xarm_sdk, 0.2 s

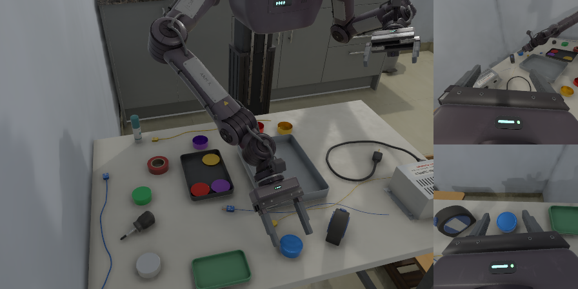R 719 -310 45, 84 1 -55, 1 -100 0, 72. L 444 140 265, 69 -69 -22, -72 -62 -29, 110. Base. Camera 1104 -640 686, -73 29 -62, 37 93 -1
right.set_servo_cartesian([718.7, -310.0, 45.4, -179.8, -56.9, 0.4])
right.set_gripper_position(558)
left.set_servo_cartesian([443.8, 139.9, 265.5, -126.8, -68.4, -100.5])
left.set_gripper_position(850)
base.move(0.0, 0.0, 0.0)

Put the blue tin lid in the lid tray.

right.set_servo_cartesian([720.1, -309.3, 34.3, -179.8, -57.0, 0.4])
left.set_servo_cartesian([443.5, 139.8, 265.5, -126.6, -68.4, -100.7])
base.move(0.1, 0.0, 0.0)
